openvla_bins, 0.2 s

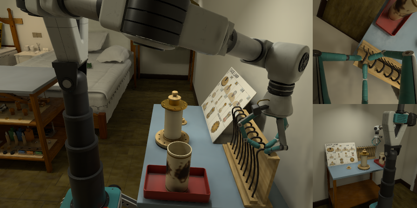R 317 154 671, -3 91 41, 1 -41 91, 21, tips 0 -17 167, 14 8 168, -15 8 167. Base. Camera 601, 2 -91 -42

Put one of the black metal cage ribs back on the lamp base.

128 128 128 128 128 128 17 128 130 128 127 127 128 130 127 128 128 128 128
